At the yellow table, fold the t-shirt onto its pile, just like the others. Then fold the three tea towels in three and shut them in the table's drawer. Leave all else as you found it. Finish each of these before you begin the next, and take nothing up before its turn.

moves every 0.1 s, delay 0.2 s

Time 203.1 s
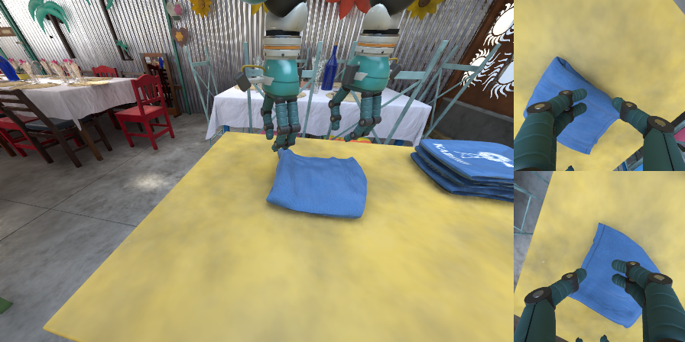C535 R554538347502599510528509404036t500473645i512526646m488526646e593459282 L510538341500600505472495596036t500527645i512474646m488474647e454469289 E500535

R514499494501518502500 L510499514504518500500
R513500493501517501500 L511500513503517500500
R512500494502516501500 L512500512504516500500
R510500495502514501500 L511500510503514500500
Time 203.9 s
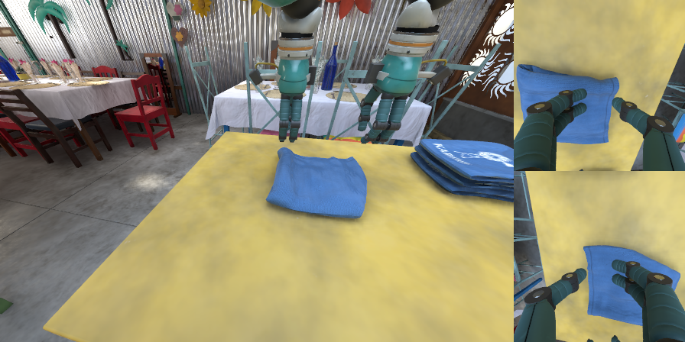C535 R563537343503599514488514402036t500473645i512526646m488526646e602457277 L517537350503599513512486598036t500527645i512474646m488474647e468471285 E500535

hold
hold
B501499496
B503495483
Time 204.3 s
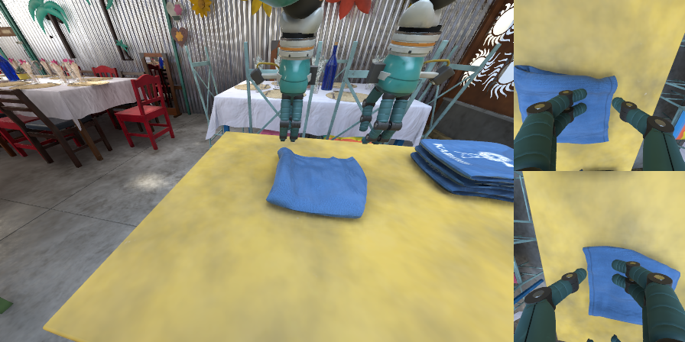C535 R563537343503599514487514402036t500473645i512526646m488526646e602457277 L517537350503599514512486598036t500527645i512474646m488474647e469471285 E500535

B505488465
B507482450
B508480445
B507482449
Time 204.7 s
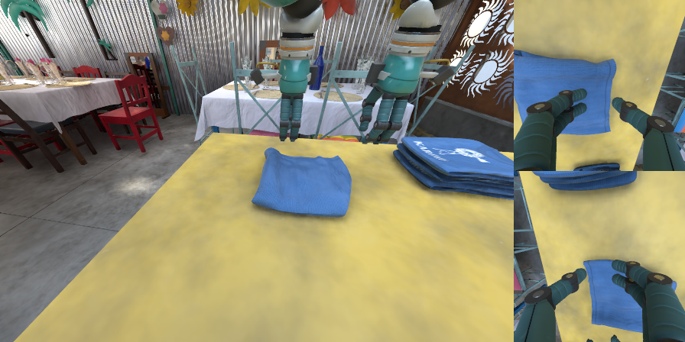C535 R563537343503599514487514402036t500473645i512526646m488526646e599456278 L517537350503599514512486598036t500527645i512474646m488474647e466471283 E500535

B505487461
B503494479
L498499500500500500500
hold
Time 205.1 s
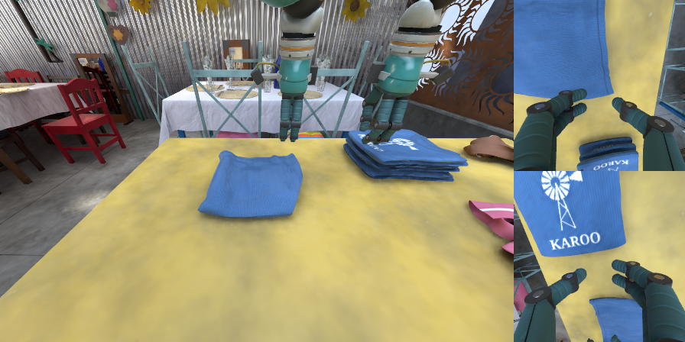C535 R563538343502599514487514402036t500473645i512526646m488526646e602457277 L517537350503599514512486598036t500527645i512474646m488474647e468471285 E500535

L499500500
hold
hold
hold
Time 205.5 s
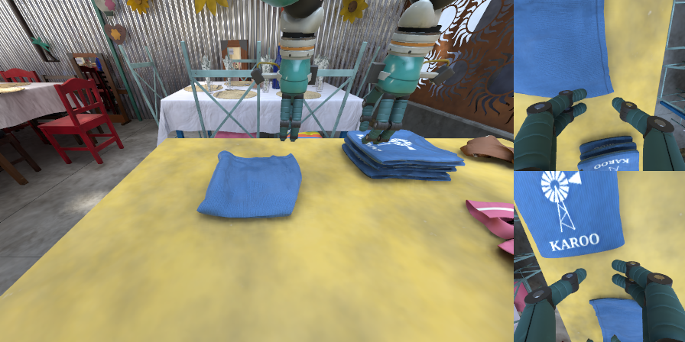C535 R563537343503599514487514402036t500473645i512526646m488526646e602457277 L517537350503599514512486598036t500527645i512474646m488474647e469471285 E500535

hold
R495502501t500501500m500499500 L495501500t500504500i500496500m500496500
R489504503499499500500t500505499i500497500m500497500 L490503500499499500500
R481506505499498500500t500502500i500499500m500499500 L482505501499498500500
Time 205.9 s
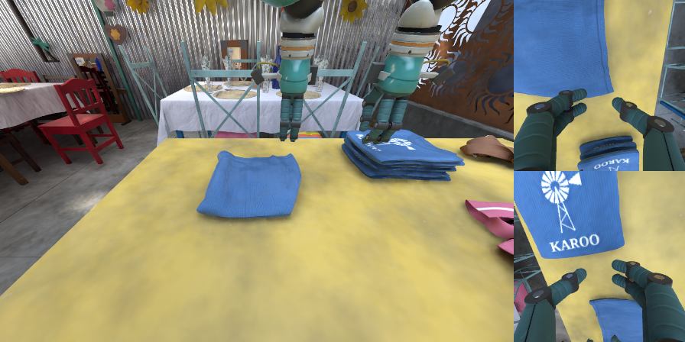C535 R562538343503599513488514402035t500473645i512526646m488525646e601457277 L516538350503599514512486598040t500529645i512472647m488472647e468471285 E500535

R475507506499498500500t500499500 L476507502499498500500
R472509507499498500500 L473507502499498500500
R471510507499498501500 L472507501498498501500
R471510507499497501500 L471508501498498501500
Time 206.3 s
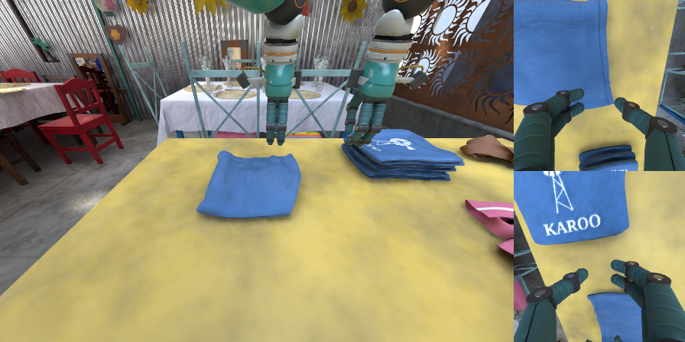C535 R553541346502599512490512401033t500474645i512524646m488524646e594460282 L508540351503599512509488599044t500531645i512470647m488470647e457471288 E500535

R471509507499497500500 L472508501498497500500
R470509507498498500500 L472507502499497500500
R470509507498498501500 L471507502499498500500
R471510507499498501500 L472508502499498500500
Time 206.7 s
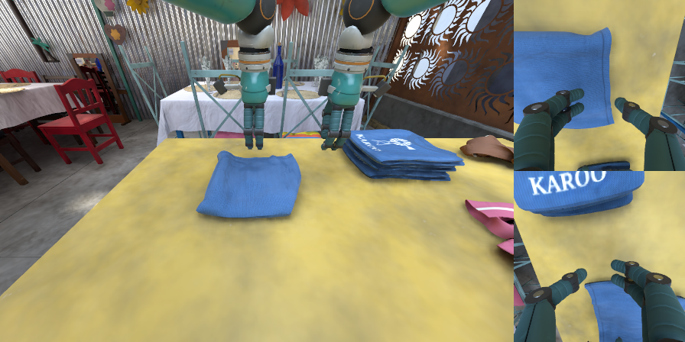C535 R538545349501600509494509401034t500473645i512524646m488525646e582464287 L493544352501599510505490599044t500531645i512470647m488470647e446472290 E500535

R471510508499497500500 L473508501498497501500
R472509507499497500500 L474507501
R474508506499498500500 L474506502499498500500
R480507505 L480505501499498500500
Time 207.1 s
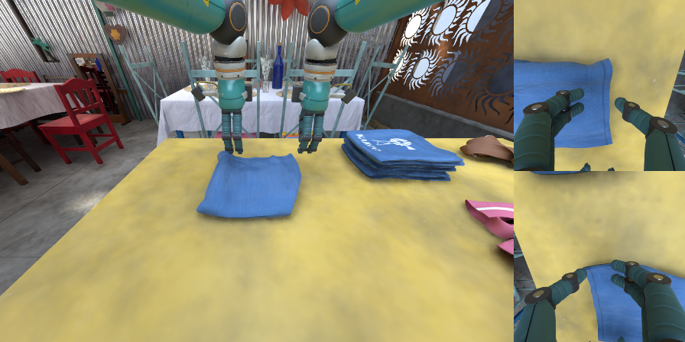C535 R527549352500600507498507400034t500473645i512524646m488525646e569470289 L483546352500600508502492600044t500531645i512470647m488470647e438474290 E500535

R486505503500499500500 L487504500
R494502502 L494502500
L498501500
R500501500 L500500500
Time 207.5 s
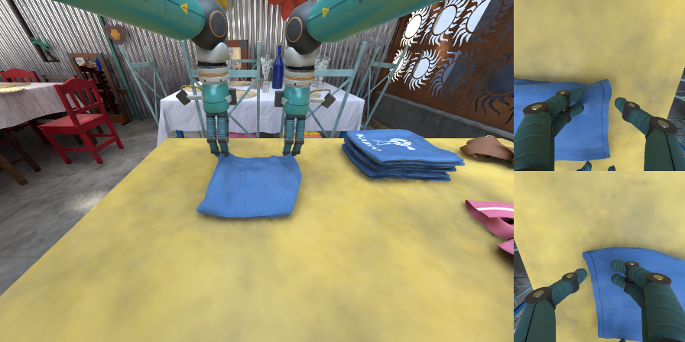C535 R521551354500600507499507400034t500473645i512524646m488525646e561473290 L477548352500600507501493600044t500531645i512470647m488470647e433474289 E500535

hold
hold
hold
R500501500 L501502500
R501503500499500500500 L501504501499500500500
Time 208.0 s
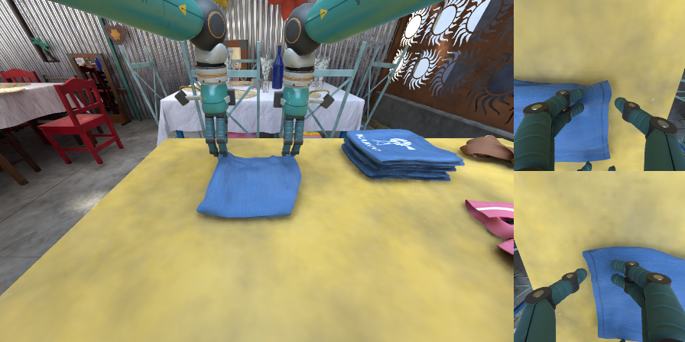C535 R521551354500600507499507400034t500473645i512524646m488525646e561473290 L476548352500600507501493600044t500531645i512470647m488470647e433474289 E500535

R501507500 L501507501
R500509500498500500500 L501510502498500500500
R501510500 L500511502
R501510500499500500500 L501510501499500500500
